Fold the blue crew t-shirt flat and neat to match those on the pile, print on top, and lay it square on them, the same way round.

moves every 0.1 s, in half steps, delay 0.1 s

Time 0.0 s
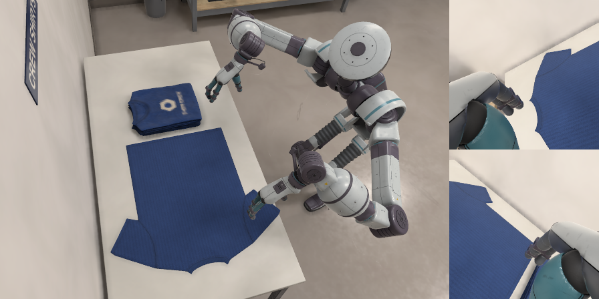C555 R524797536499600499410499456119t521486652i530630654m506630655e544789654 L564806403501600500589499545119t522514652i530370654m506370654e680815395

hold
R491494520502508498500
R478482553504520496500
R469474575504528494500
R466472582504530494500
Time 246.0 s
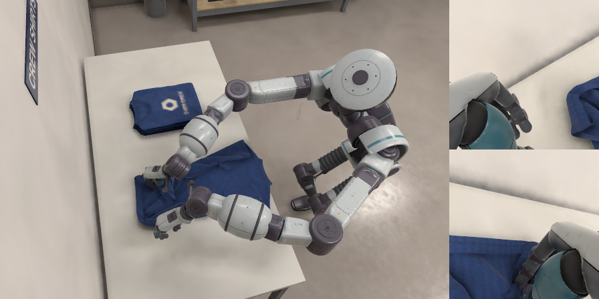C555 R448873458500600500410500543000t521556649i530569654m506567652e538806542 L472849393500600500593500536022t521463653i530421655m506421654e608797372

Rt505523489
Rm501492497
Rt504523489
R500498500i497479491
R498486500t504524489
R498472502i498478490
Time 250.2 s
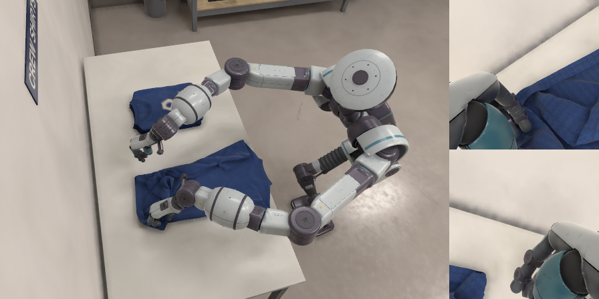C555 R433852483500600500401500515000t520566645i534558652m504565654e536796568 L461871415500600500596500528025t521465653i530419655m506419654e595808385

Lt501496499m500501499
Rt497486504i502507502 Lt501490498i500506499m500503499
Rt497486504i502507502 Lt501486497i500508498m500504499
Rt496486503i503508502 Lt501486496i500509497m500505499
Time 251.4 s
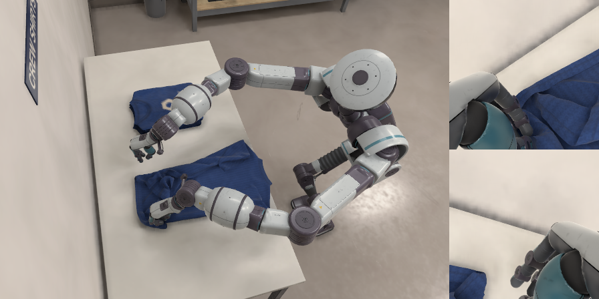C555 R433852483500600500401500515006t516540650i535567656m505566655e536796568 L461871415500600500596500528000t522448650i530429653m506431651e595808385

Rt502495502i498498500 Lt503476489i500520492m500506498
Rt503509499i498491497m501495498 Lt503475489
Rt504523493i498483492m501491495 Li499521492m501506498
Rt505532488i497479489m501489494
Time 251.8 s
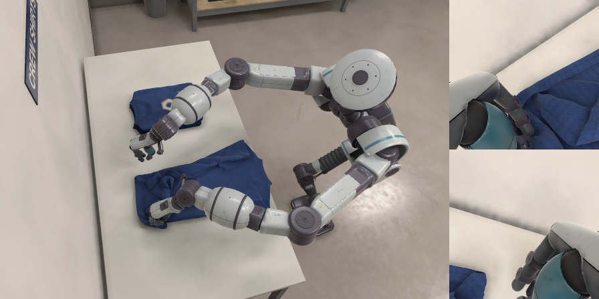C555 R433852483500600500401500515000t519542651i532560654m506562654e536796568 L461871415500600500596500528000t523446650i531429653m506433651e595808385

Ri497486492 Lt503474488i498521491m501507497
Rt503515494i498491495m500496498 Li498522491m500507497
Rt504508497i503493497m500498499
Rt503501499i502498499m500501500
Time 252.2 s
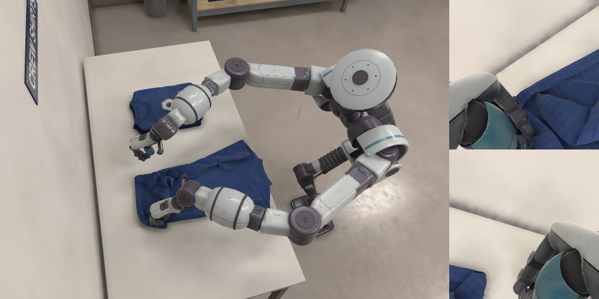C555 R433852483500600500401500515000t519550648i532557652m506559652e536796568 L461871415500600500596500528000t522447651i529429654m506433652e595808385

Rt501493501i498505502m500503501 Lt504473487i500523490m501508497
Rt500488503i499507503m499504502
Rt500490503
Rt501501500i500498499m500499500 L500500500t505472487
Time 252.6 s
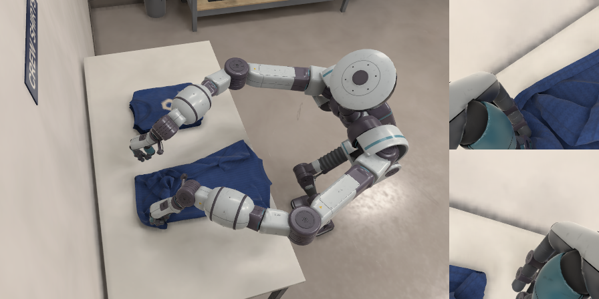C555 R433852483500600500401500515001t519542650i532563655m505563654e536796568 L461871415500600500596500528000t521447651i526429654m506433653e595808385

Rt503519495i499487494m501494497
Rt501496502i499509501m500507501 L500498500i504524490
R502500496500502500500t500494503 L500490498
R504500492500506500500t500495503i499513502m500511502 L498480498t504473487m500509496
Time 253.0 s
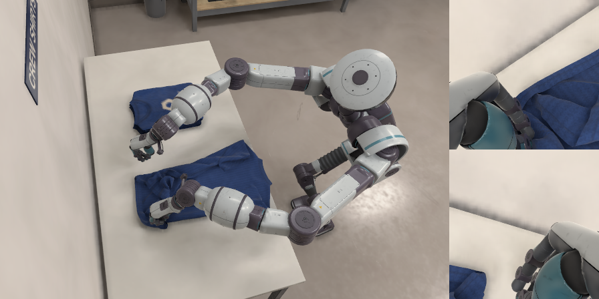C555 R433852483500600500401500515001t520544651i532565654m505565654e536796568 L461871415500600500596500528000t523444650i535438652m506432653e595808385

R507500488500508500500t500501501i499505500 L498474494i492512494m500510495
R507502488500510500500t501500501i499504500m500504500 L498472492m501511495e498482500
R509502486500510500500m500502500 L497472488i493514493e502480498
R509502486500512500500i499502500m500502500 L497474486t505477488i497519491
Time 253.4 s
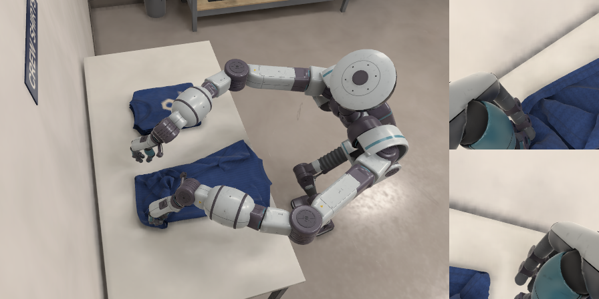C555 R435852481500600500402500521012t521541653i530574655m505574655e536796565 L460866414500600500596500528000t521441649i531434653m505432654e595805385

R509500484500512500500t501499500i500502499m500502499 L495474476
R509502482500512500500i500501499 L495476470
R511502481502512500500t500497500i500503500m500503500 L494478464
R511502483502514500500t500498500 L494482460
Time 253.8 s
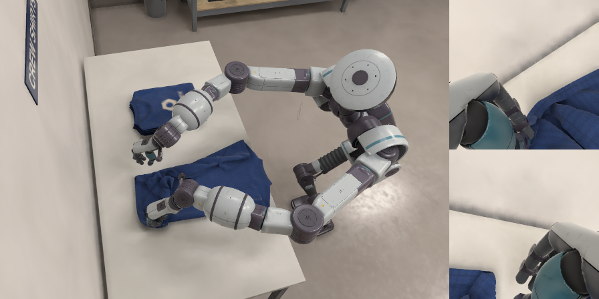C555 R437853477500600499404500530016t521540653i530576654m505576654e536796561 L459860409500600500596500528000t520441649i529433654m505432654e596803384

R511500483500514500500t500496500i500504500m500504500 L492484458
R509502484500512500500t500498500i500502500m500502500 L492486458
R509502484500512500500t500496500i500504500m500504500 L492490462
R509502484502512500500t500498500i500502500m500502500 L490492464
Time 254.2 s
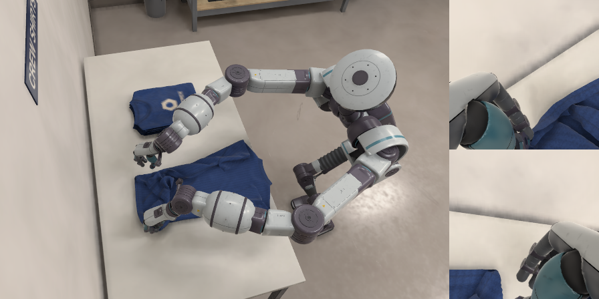C555 R439853474500600500408500538023t521536653i530580654m505579654e536796556 L458857400500600501596500528000t520442649i529434654m505431654e596802384

R509502484502510500500t500496500i500504500m500504500 L491496466e496494504
R507502488500510500500t500498500i500501500m500502500 L491496470
R508502490500508500500t500496500i500504500m500504500 L493496474t509477489
R506500490500506500500 L495498478
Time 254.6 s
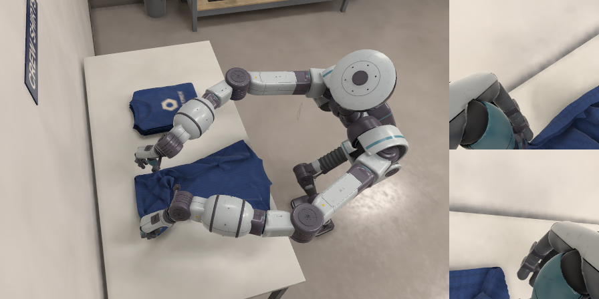C555 R441853471500600500411500546030t521533653i530583655m505583654e537796551 L456856394500600501596500528000t516441649i528435653m506433654e595802385

R504500494500504500500 L497500486i501519491
hold
hold
hold
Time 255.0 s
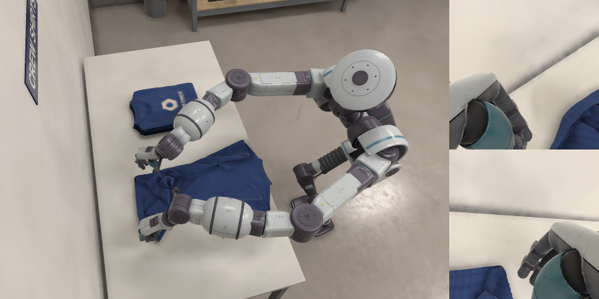C555 R441853470500600500412500548035t521530653i530586654m505586654e537796549 L455856391500600500596500528000t515441649i526435653m506432655e595802385

hold
R500502494500502500500 L502502506t510477489i503519491m500511494
R501504488500504500500 L505504514t508486493i503514494m500507496
R503506484500504500500 L505506520t506504500i504501499m500499499
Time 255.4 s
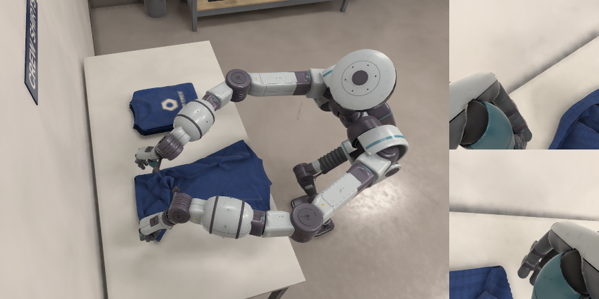C555 R441854469500600500413500548036t521530653i530586654m505586654e537796548 L456856392500600500596500528000t515441649i526435653m505432655e595802385

R503506482500504500500 L507508522t505514503i504494502m500497501
R503508482500504500500 L507510526t503518504i502489503m500493502
R503512482502506500500 L507512524t502513503m500495501
R503514480502506500500 L505514522t501509502i500493501m500494500
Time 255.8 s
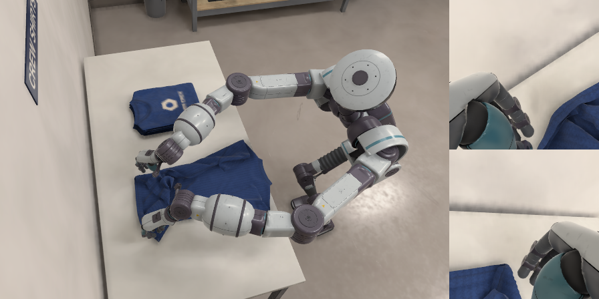C555 R442855466500600500414500551036t521530653i530586654m505586654e538797543 L457858397500600500596500528008t520456652i531427655m505427656e596803384

R503516482500506500500 L505514516t501503501i500498500m500498500
R503516484500506502500 L502516510t501504500i499496499m500496499
R501518488500508502500 L502518504t501501500i499499499m500499499
R500520492500506500500 L500520502t500504500i499496499m500496499e502502500
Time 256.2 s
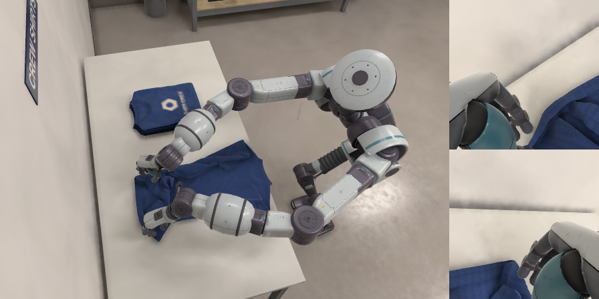C555 R442858462500600500417500555036t521530653i530586654m505586654e539799537 L458861400500600500596500528019t520462652i531422655m505422655e596804384

R500524494500506500500 L500522500t500503500i500498500m500498500
R500526498 L498522500t500505500i500495500m500495500
R500526500 L500526500t501502501i500498500m501498500
R500526502 L500526500t501504501i500495500m501495500
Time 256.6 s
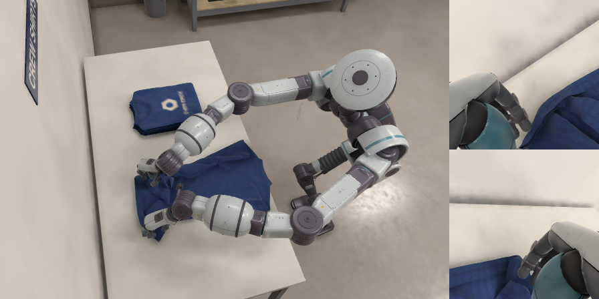C555 R442864461500600500419500558036t521530653i530586654m505586654e540802534 L458866400500600500596500528027t521466653i530418655m505418654e596805384

R500528500 L500528500t501502500i500498500m500498500
R500528500 L500526500t500504500i500496500m500495500
R500528500 L500524500t500501500i500499500m500499500
R500524500 L500520500t500504500i500497500m500497500
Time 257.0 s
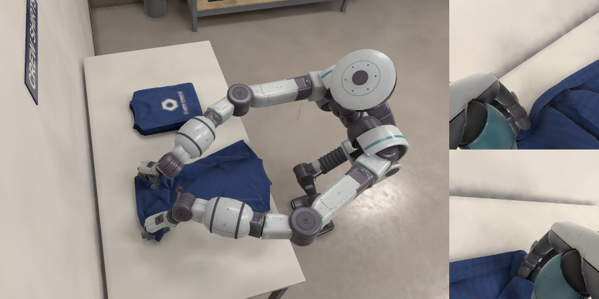C555 R442869461500600500419500558036t521530653i530586654m505586654e540805534 L458871400500600500596500528035t521469653i530414655m506414654e596808384

R500520500 L500518500i500497500m500497500
R500512500 L500512500t500503500i500496500
hold
Li500496500
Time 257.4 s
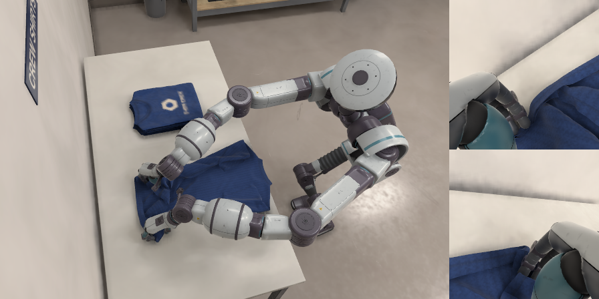C555 R442873461500600500419500558036t521530653i530586654m505586654e540807533 L458874400500600500596500528040t521473653i530413654m506411654e596810384

hold
hold
Rt501499500 Li499497501
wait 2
Li500497501
R498504498
hold
Rt500500501
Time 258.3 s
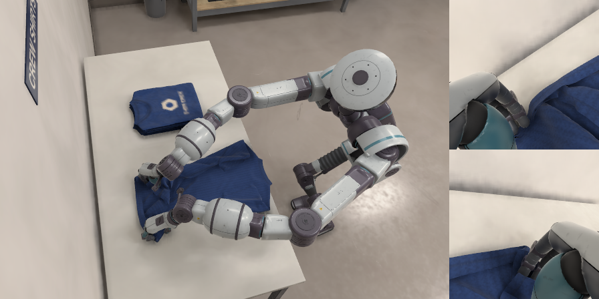C555 R442873461500600500419500558036t522530653i530586654m505586654e540807533 L458874400499600500596500528042t521473653i529410655m506411654e596810384

Li501498500
hold
R500504500
Rt500502499i500499500m501498500 Lt500498500i500501500m500502500
Rt500505499m501499500 Lt501497500m500501500
Rt500509498i500496499m500498499 Lt501493499i500504499m500502499
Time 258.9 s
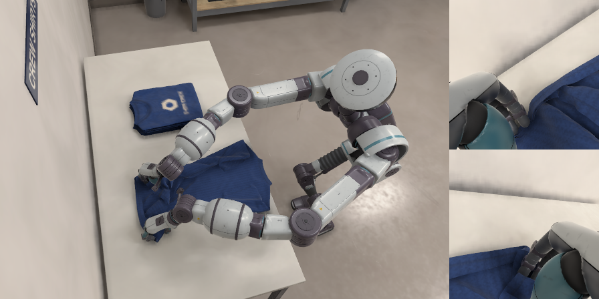C555 R443873461500600500419500558035t522531654i530586654m506586654e540807533 L458874400499600500596500528042t521473653i530410655m506411654e596810384

Rt501512498i500494499m500498499 Lt500501500i499500500m500501500
Ri500494499m500497499 Lt500498500i500502500m500501500
Rt501506499i500496499 Lt500501501i500500501
Rt500504499i500496499m500497500 Lt500499500i500503500m500503500
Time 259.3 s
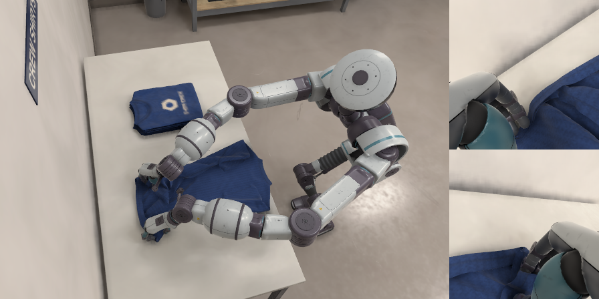C555 R442873461500600500419500558019t522542651i530580653m506583653e540807533 L458874400499600500596500528037t522470653i529412654m506413654e596810384

Rt500502500i500498500 Lt500497500i500502500m500502500
Lt500493498i500505499m500503499
Rt500503499i500498500m500498500 Lt500498500i500502500m500502500
Rt500502500 Li500499500m500500501
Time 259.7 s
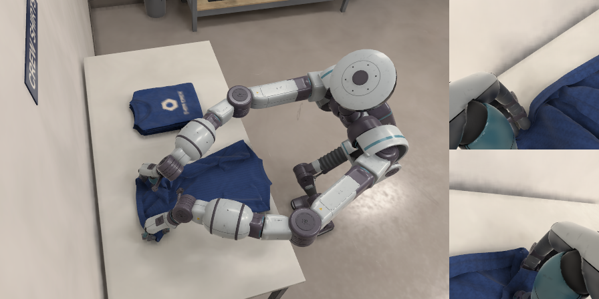C555 R442873461500600500419500558013t523545651i530577653m506580653e540807533 L458874400499600500596500528029t522465652i530416654m506416654e596810384

Rt499499500i500500501 Lt500497500i500502500m500501500
Rt499496501m500500501 Lt501491498i500505499m500503499
Ri500502501 Lt501490498i500507499m500504499
Rt500499501i500501500 Lt500493498
Rt500502500i500499500m500498500 Lt500495499i500504500m500502500
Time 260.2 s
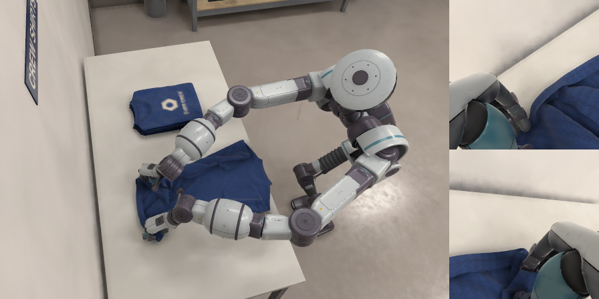C555 R443873461500600500419500558014t522543651i530576654m506579654e540807533 L458874400500600500596500528019t523458651i530420653m506418654e596810384

Rt500504499i500497499m500498499 Li500503500m500502500
Rt500507498i500496499m500497499 Lt500497500m500502500
Ri500496499 Li500503500m500503500
Rm500498500 Lt500497500
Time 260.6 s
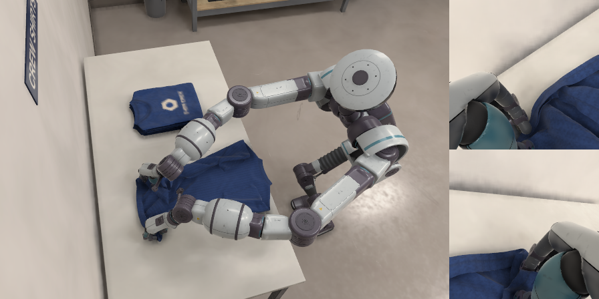C555 R442873461500600500419500558008t522547651i530574653m506577653e540807533 L458874400500600500596500528011t523453651i530424653m506421653e596810384

Rt501503500 Li500503500m500503500
Rm500499500 Lt500497499i500503499
Ri500498500m500498500 Lt500497499i500503499m500503499
Rt500503499
Ri500497499
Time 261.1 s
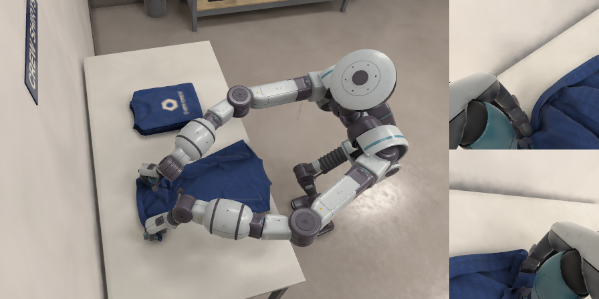C555 R442873461500600500419500558003t522550651i530572653m506574653e540807533 L458874400500600500596500528002t523449650i530428652m506426653e596810384

Rt500504499i500496499m500498500 Lm500501500
Li500501500
hold
Rt500504499m500498499 Lt500498500
Ri499496499 Li500501500
Rt500505499 Lm500501500
Rm500499500 Li500502500
Ri500495499 Lt500498500
Lm500502500
Rt501506498m500498499 Lt500497499i500502499
R498494500i500495498 L500498500i500503499m500502500
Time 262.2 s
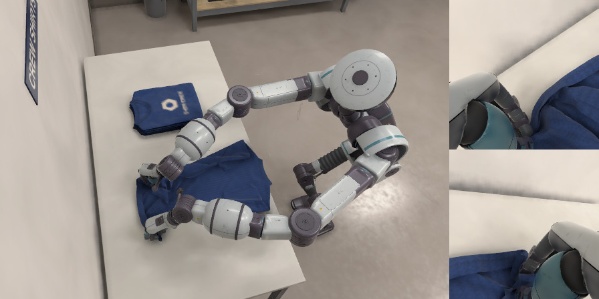C555 R442873461500600500419500558000t522551652i530571654m506571653e540807533 L458874400500600500596500528000t523448651i530429653m506428653e596810384

R498480500m500498500 L500488500
R498468502 L498478498
R498462506 L498470496e500480500
R494462510500498500500 L498466494
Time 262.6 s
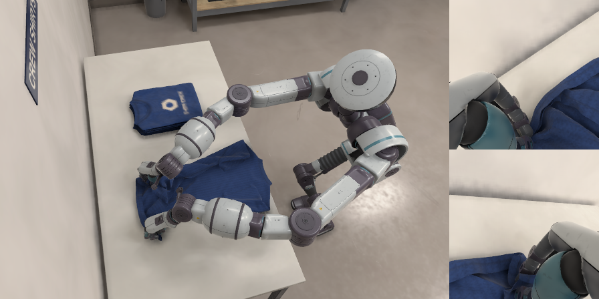C555 R442869461500600500419500558000t522551651i530571654m506571654e540805534 L458871400500600500596500528000t523447650i530431652m506429653e596809384

R491464512500494500500 L496464494m500501500
R487468517500492500500 L494468490
R485472519500494500500 L491472488t499508503i500495502m500499501
R487480519500494498500 L491474486t499505503i500498502m500502501
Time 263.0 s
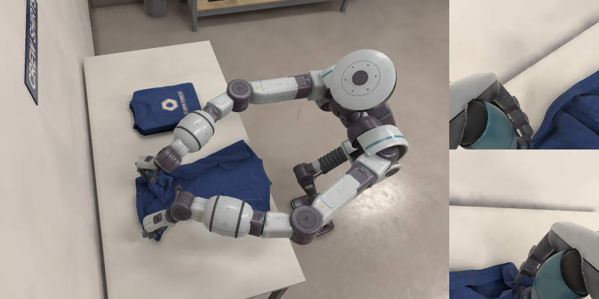C555 R440861464500600500416500555000t522551651i530571654m506570654e539801537 L457864398500600500596500528000t522447650i530431652m506430653e595805385

R487486519 L491476488t499503503m500503501
R491492514500498500500 L496484490t500498501i500503501m500504501
Lt500496500i500504500m500504500
L500500498i500505500
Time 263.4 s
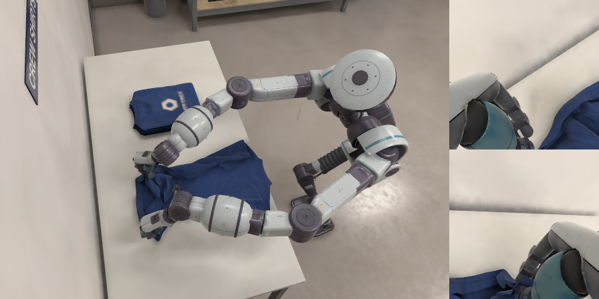C555 R438859468500600500415500553000t522551651i530571654m506570654e538799540 L455860396500600500596500528000t521451654i530430655m506433655e594804386

Li500502499
Lt501494498i500504498m500502499
Lt501490497i500506498m500504499
Lt501490497i500507498
Lt500498500i500502500m500501500
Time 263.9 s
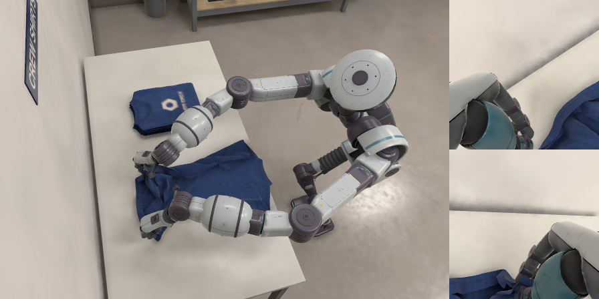C555 R438859467500600500415500553000t522551651i530571654m506570654e538799540 L455860396500600500596500528000t522447653i530433654m506436654e594804386

L500500502t500500499i500501500m500498500
R498500502500498500500 L502500508t500504500i500498500m500494500
R498500504 L503502512i500499500m500496500
R498498506500498500500 L503502514t500507500i500496500m500493500
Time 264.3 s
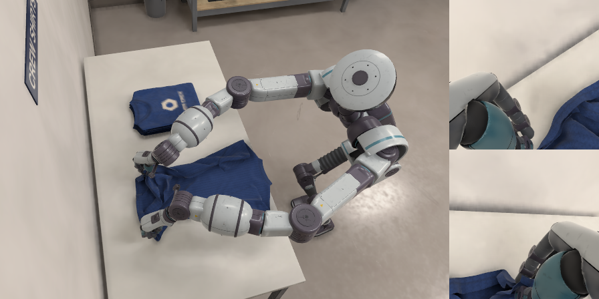C555 R438859468500600500415500552000t522551651i530571654m506570654e538799540 L456860397500600500596500528000t521450653i530432655m506433654e594804386

R498498506500496500500 L503504516t500504500i500498500m500497500
R496500506500496500500 L503506516t500506500i500495500m500495500
R496500506500496500500 L503508516t500503500i500497500m500498500
R498500506500496500500 L503508514t500505500i500495500m500495500
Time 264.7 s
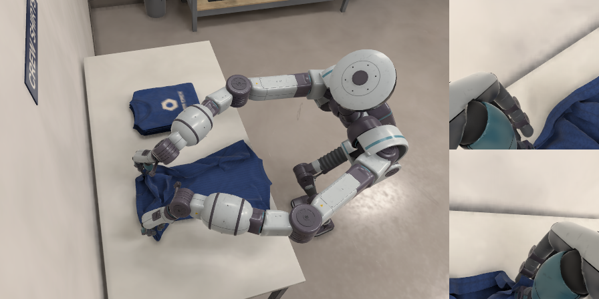C555 R437858469500600500413500550000t522551651i530571654m506570654e538799542 L456861400500600500596500528008t521456653i530428654m506428654e595804385

R498498506500496500500 L505510512t500503500i500497500m500497500
R496498508500496500500 L504510510t500505500i500495500m500495500
R496500506498496500500 L502512510t501503500i500497500
R496500506498496500500 L500514508t501505500i500495500m500495500
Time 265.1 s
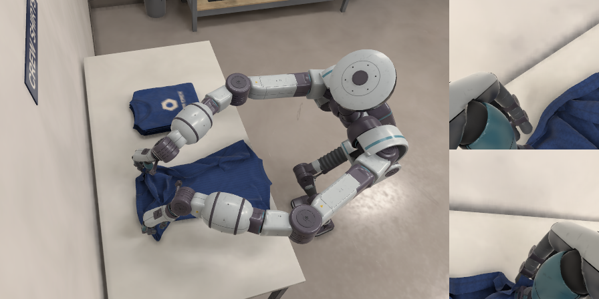C555 R437858470500600500412500548000t522551651i530571654m506570654e537799545 L457863402500600500596500528018t521461653i530423654m506423654e595805385

R496500506500496500500 L500516508t500503500i500498500m500497500
R496498508500496500500 L502516504t500505500i500495500m500495500
R498500508500494500500 L502514504t500503500i500497500m500497500
R496500508 L502514502t500506500i500494500m500495500
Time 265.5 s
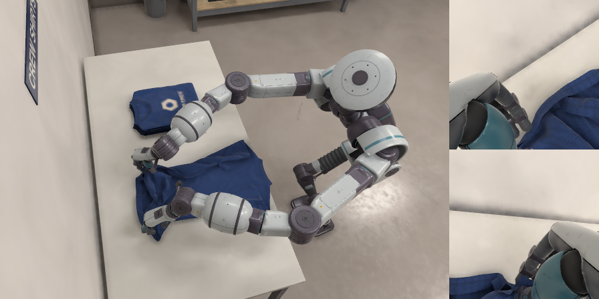C555 R436858472500600500411500545000t522551651i530571654m506570654e537799547 L457866404500600500596500528028t521466653i530418654m506418654e595807385

R496500506500496500500 L500514502t500508500i500493500m500493500
R496498504500496498500 L500516500t500508500i500493500m500493500
R498498504500496500500 L498518500
R498498506500496500500 L500520500e496502502
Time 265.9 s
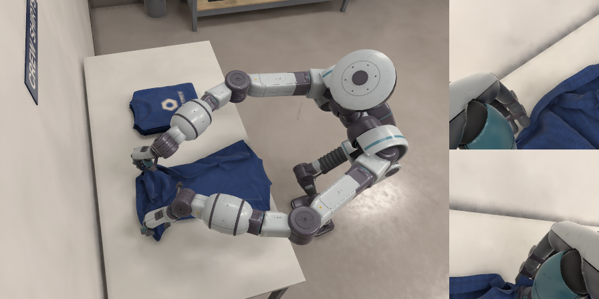C555 R435858473500600500409500542000t522551651i530571654m506570654e537799549 L457869404500600500596500528044t521474653i530410654m506410654e595808385

R498500506 L500520500
R498500504500498500500 L500518500
R498500502 L500516500
hold
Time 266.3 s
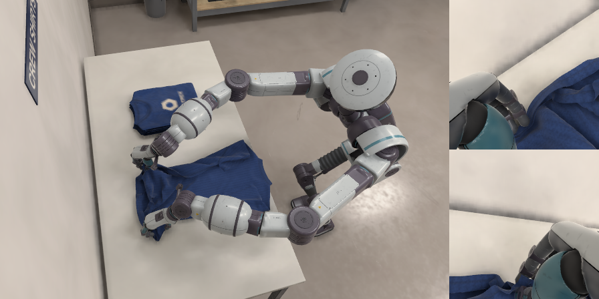C555 R435858474500600500408500540000t522551651i530571654m506570654e537799551 L457873404500600500596500528046t521475653i530409654m506409654e595809386

R500500500
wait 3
Li499499500
Lt500499500
Lt501491499i500505499m500502500
Lt501482497i500511498m500505499
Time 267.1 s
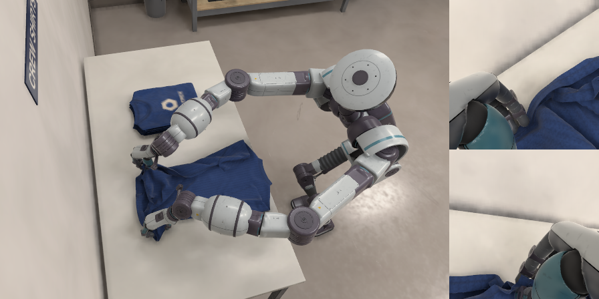C555 R435858474500600500408500540000t522551651i530571654m506570654e536799551 L457874404500600500596500528046t521475653i529409654m506409654e595810386

Lt502478495i500515497m500507498
L500502500t501482496i500512498m500507499
Lt501491498i500507499m500506499
Lt500495500i500505500m500505500
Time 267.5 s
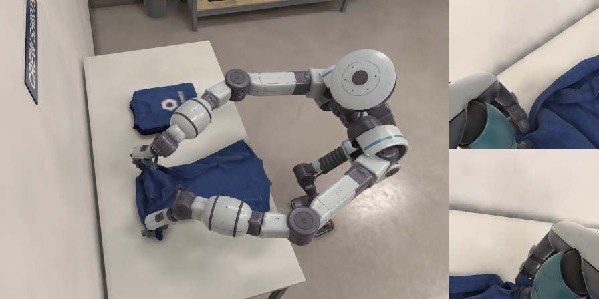C555 R435858474500600500408500540000t522551651i530571654m506570654e536799551 L457874404500600500596500528013t523453649i530424652m506416652e595810386

Lt500500501i500502500
Li500502500m500503500
Lt499503502i500500501m500502501
Lt499500501i500502501m500503501
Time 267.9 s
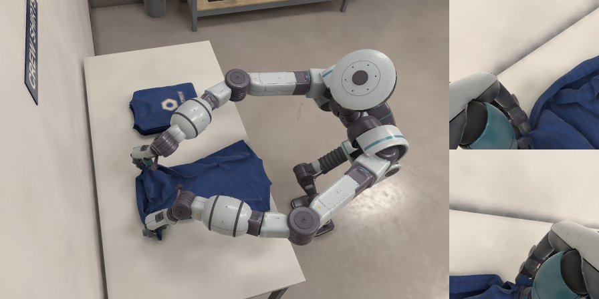C555 R435858474500600500408500540000t522551651i530571654m506570654e536799551 L457874404500600500596500528006t523451649i530427652m506422652e595810386

L500500500
Lt501492498i500506499m500505499
Lt500495499i500505499
Lt501489496i500508497m500506498
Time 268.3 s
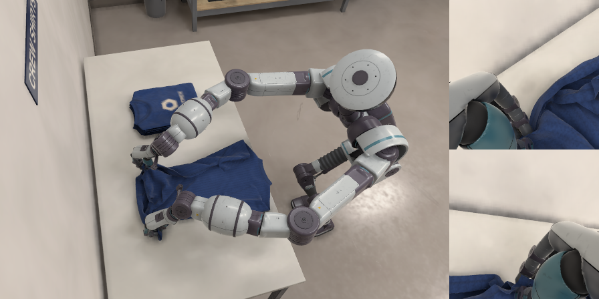C555 R435858474500600500408500540000t522551651i530571654m506570654e536799551 L457874404500600500596500528002t523450650i530429653m506425653e595810386

Li500508497
Lt501487496i500510497m501505499
hold
L500500500t501486495m500505498
Lt501485495i499512496m500507498
Lt501485494
hold
Lt501484494i500513495
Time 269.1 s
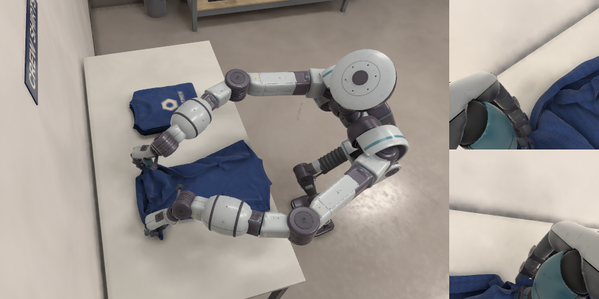C555 R435858474500600500408500540000t522551651i530571654m506570654e536799551 L457874404500600500596500528000t523450651i530430654m505429654e595810386

Lm500507497
Lt501483494
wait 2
R496498502500498500500 L500492500
R494498506 L500482498
R492496508500496500500 L498474498
R490496508 L498470498i499514495
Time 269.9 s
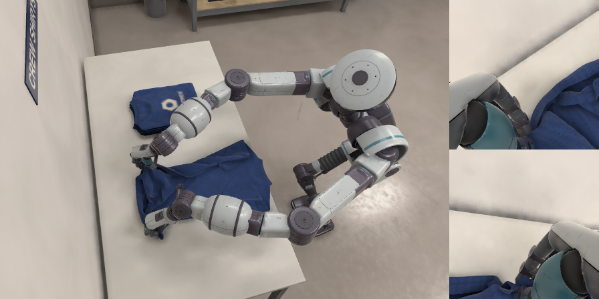C555 R434858475500600500408500539000t522551651i530571654m506570654e536798551 L457871404500600500596500528000t523450651i530430654m505428654e595809385

R488494509498496500500 L496466496
R488494509498494500500 L494466490t501483493
R488494511500494500500 L491468488m501507497
R488494511500496500500 L489470486
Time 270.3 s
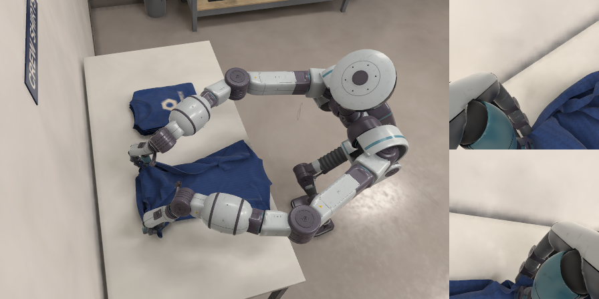C555 R432856477500600500407500536000t522551651i530571654m506570654e536798553 L456865402500600500596500528000t523450652i529430654m505429654e594807386

R488494511500496500500 L487472483e490482510
R488494511500496500500 L485474481
R490496508500496500500 L483478483
R492498506 L487484487
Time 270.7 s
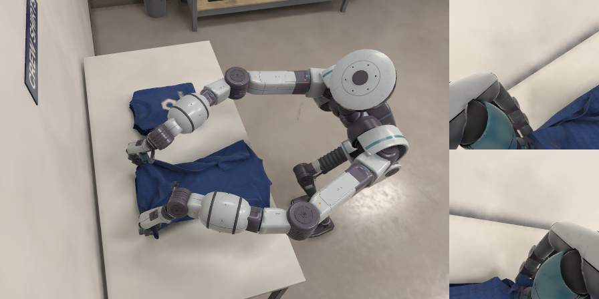C555 R430855479500600500406500533000t522551651i530571654m506570654e536798553 L454859399500600500596500528000t523450652i529430654m506429654e593803388

L492492490
hold
L500500500
hold
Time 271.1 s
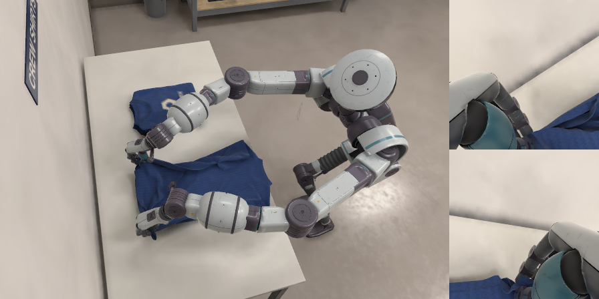C555 R429855479500600500405500532000t522551651i530571654m506570654e536798554 L452857397500600500596500528000t523450652i529430654m506429654e591803390

hold
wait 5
R494500504500498500500 L498500498
R486500507500496500500 L494500494
R480500511 L490498492
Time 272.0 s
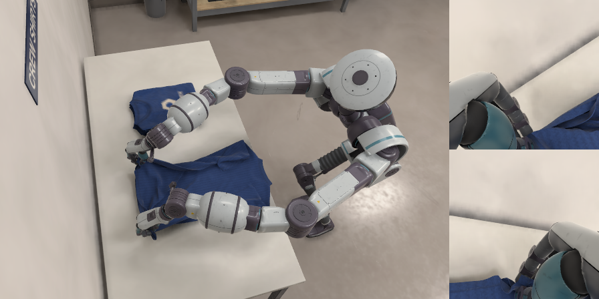C555 R429855479500600500405500532000t522551651i530571654m506570654e536798554 L452857397500600500596500528000t523450652i529430654m506429654e591803390

R476500511500498500500 L488498493
R475500513500496500500 L488498491
R475500513500496502500 L489498488
R473500513500496502500 L487498487
